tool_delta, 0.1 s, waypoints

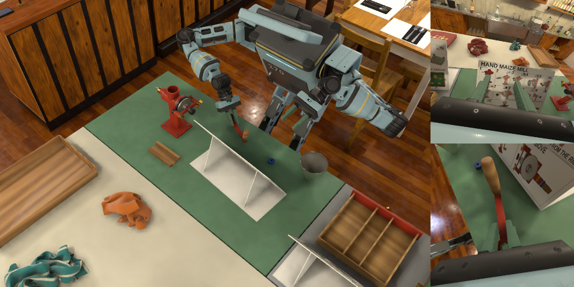R 92 1443 1353, 32 78 -54, -89 4 -46, 17. L 283 1135 1066, -74 40 -55, -60 -1 80, 50. Base. Camera 1501, 0 76 65, 100 0 0

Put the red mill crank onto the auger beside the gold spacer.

R497477454513494508483 L501501499500500500500 B500500500
